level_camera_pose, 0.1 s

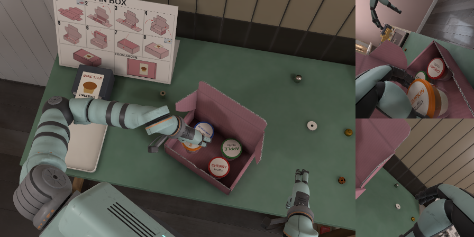R 328 1131 235, 12 94 32, 32 -34 88, 81, tips 13 -11 103, 18 90 104, 3 89 105. L 49 1191 397, 5 98 20, -97 0 24, 65, tips 13 0 105, 18 -77 105, 3 -78 105. Base. Camera 1347, 0 93 37, 100 0 0
R582783309512594532532466588081t500500500i500500500m500500500 L512798349505598520403500524065t500500500i500500500m500500500 B500500500

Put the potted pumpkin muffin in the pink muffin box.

L512799349505598520403500524050t500491501i500506500m500503500
